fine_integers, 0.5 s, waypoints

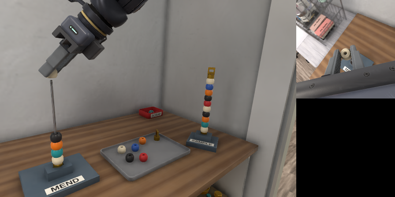R 548 213 269, 42 58 -70, 81 -58 0, 24. Base. Camera 104 268 314, 80 -55 -24, -56 -83 4
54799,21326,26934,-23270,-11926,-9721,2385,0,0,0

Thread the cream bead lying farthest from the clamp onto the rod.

54835,21288,22706,-23274,-11924,-9715,1688,-14,7,1
